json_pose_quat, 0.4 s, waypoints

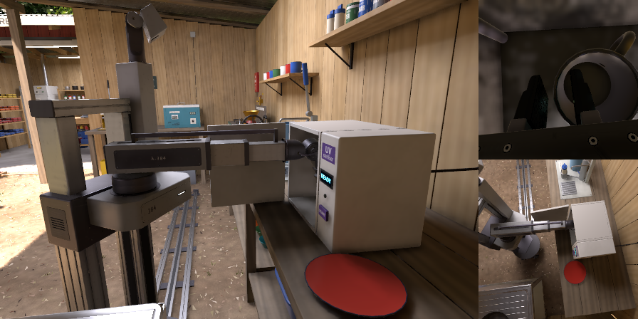R 672 362 90, 47 37 -80, 62 -78 0, 29. Base. Camera 735 -656 423, -40 89 -23, 91 41 -2
{"arm": {"position": [0.672, 0.362, 0.090], "rotation": [0.105, -0.896, -0.312, -0.299], "gripper": 0.029}, "base": [0.000, 0.000, 0.000]}

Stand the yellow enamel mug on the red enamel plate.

{"arm": {"gripper": 0.000}}
